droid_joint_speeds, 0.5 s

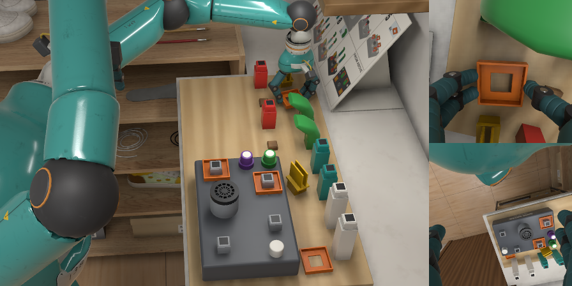R joints 154 37 -58 94 139 -106 18, 216 44 400, 0 0 -100, 0 100 0, 126, tips 0 -75 146, 12 74 147, -12 74 147. L joints 79 86 -60 65 -84 86 -154, 524 555 39, 1 0 -100, -89 -46 -1, 51, tips 0 35 145, 12 -33 147, -12 -33 146. Torso joints 429. Base. Camera 495 -622 1030, -10 70 -71, 99 14 0

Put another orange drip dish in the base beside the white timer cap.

[0.00, 0.00, 0.00, 0.00, 0.00, 0.00, 0.00, 0.00, 0.000, 0.000, 0.000, 0.000, 0.000, 0.000, 0.000, 0.000, 0.000, 0.35, 0.04, 0.09, -0.10, -0.07, 0.43, -0.10, 0.72, 0.000, 0.000, 0.000, 0.000, 0.000, 0.000, 0.000, 0.000, 0.000, 0.000, 0.000, 0.000, 0.000]
